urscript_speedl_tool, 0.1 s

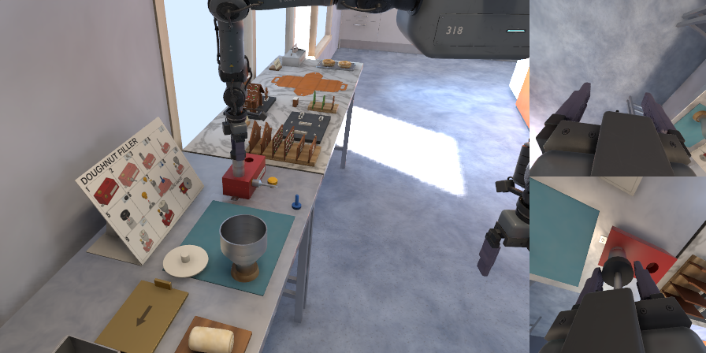R -91 663 1183, 0 100 0, -28 0 96, 57. L 475 557 542, 0 100 0, -100 0 5, 94. Base. Camera 827, 0 54 84, 100 0 0

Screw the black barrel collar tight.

speedl(in_tool([0.000, 0.000, 0.000, 0.00, 0.00, 0.00]), a=5) # right
rq_move(82) # right
speedl(in_tool([0.000, 0.000, 0.000, 0.00, 0.00, 0.00]), a=5) # left
rq_move(0) # left
set_base([0.000, 0.000, 0.00])
